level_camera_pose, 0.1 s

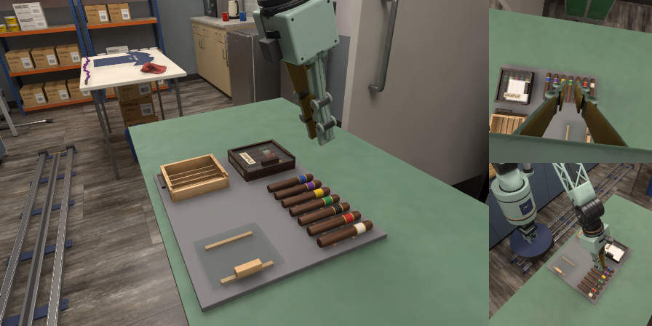R 135 255 584, 29 95 12, 40 0 -92, 22. Camera 1261, -3 49 87, 100 5 0
R534564396529595512540500408022

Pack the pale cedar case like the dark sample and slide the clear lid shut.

R534565396529595512540500408022
